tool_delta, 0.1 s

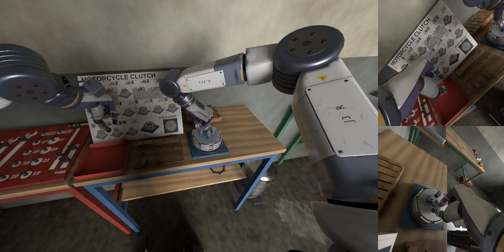R 54 369 416, 0 100 0, 99 0 -11, 1, tips 15 35 125, 16 57 125, 6 45 63, -10 43 56, -22 41 51. L -252 275 325, 0 100 0, -9 0 -100, 11, tips 15 -28 124, 15 -66 126, 7 -43 74, -10 -40 66, -22 -39 59. Base. Camera 1308, 0 65 76, 100 0 0

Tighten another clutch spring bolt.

R500500501500499557499t502515495i502487495m500500500r500500500l500500500 L501500500500500500501t500500500i500500500m500500500r500500500l501500500
